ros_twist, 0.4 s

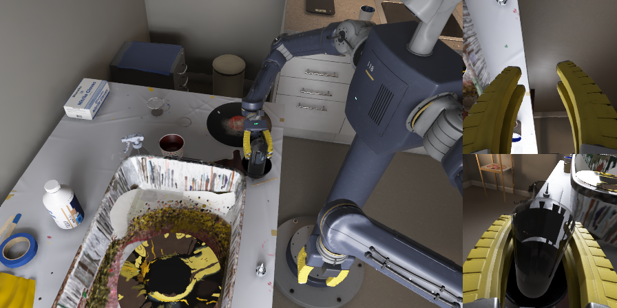R 384 -133 127, 20 96 -17, 98 -21 0, 60. L 449 400 295, 0 0 -100, -93 37 0, 46. Camera 774 647 1105, -22 -62 -75, -96 29 4

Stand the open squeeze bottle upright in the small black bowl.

right_twist: {linear: {x: 0.001, y: 0.000, z: -0.014}, angular: {x: 0.00, y: 0.00, z: 0.00}}
right_gripper: {position: 0.052}
left_twist: {linear: {x: 0.000, y: 0.000, z: 0.000}, angular: {x: 0.00, y: 0.00, z: 0.00}}
left_gripper: {position: 0.046}
